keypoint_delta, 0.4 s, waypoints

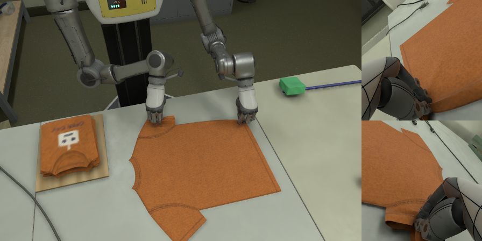R -83 876 732, 0 100 0, -17 0 -99, 0, tips 19 51 131, 20 64 136, 5 57 134, -11 56 131. L 248 883 730, 0 100 0, -23 0 97, 0, tips 17 -42 135, 25 -55 136, 6 -52 134, -11 -51 131. Base. Camera 905, 0 77 64, 100 0 0

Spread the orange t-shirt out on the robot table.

R502471481498498517502501517t503528484i502475489m500491495r500500500 L503488489496498517496501517t505459477i494524488m499510494r500499500 B500500500
